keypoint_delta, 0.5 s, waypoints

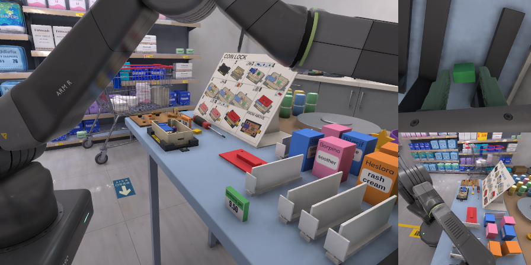R 308 235 207, 0 100 0, -74 0 67, 37. Base. Camera 266, 1 33 94, 100 -3 0

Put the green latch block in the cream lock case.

R499481501474500524528500475 B500500500
